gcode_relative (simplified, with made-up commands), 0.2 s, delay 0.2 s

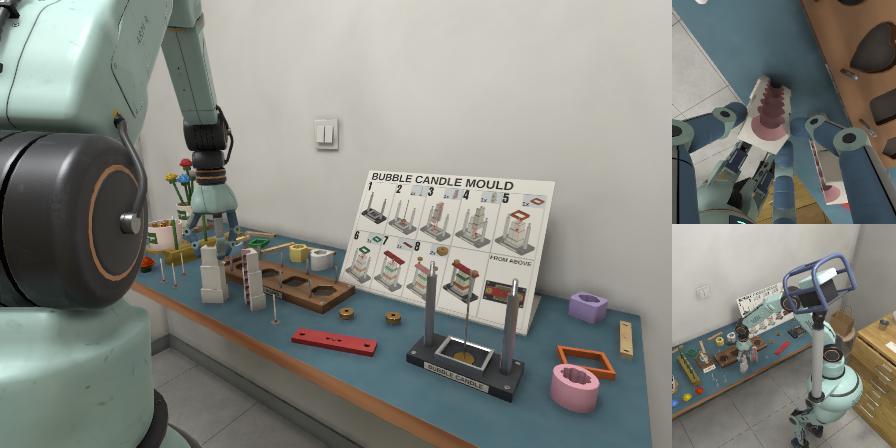R 418 261 916, 0 0 -100, 33 -94 0, 33, tips 0 -45 147, 13 7 147, -13 7 147. Base. Camera -156 -291 1174, 87 41 -26, 42 -91 -2

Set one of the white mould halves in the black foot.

G91 G1 X0.0 Y0.0 Z0.0 A0.0 B0.0 C0.0 S13.1
M100 (thumb) 0.0 -0.6 0.2
M100 (index) -0.7 -0.6 -1.5
M100 (middle) 1.7 0.0 -1.6
